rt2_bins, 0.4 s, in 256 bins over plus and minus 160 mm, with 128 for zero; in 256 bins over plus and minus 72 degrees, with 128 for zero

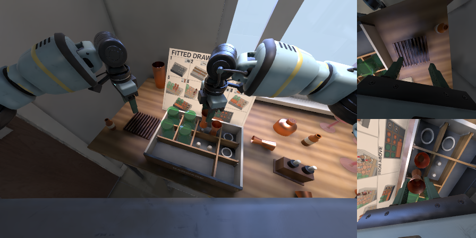R 499 -113 133, 0 0 -100, -98 -18 0, 40. L 538 196 148, -1 6 -100, 76 65 4, 67. Base. Head 0 52. Camera 193 0 494, 62 0 -79, 0 -100 0

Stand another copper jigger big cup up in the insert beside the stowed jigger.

0 128 127 99 128 128 128 185 128 128 128 128 128 128 100 128 128 128 128 128
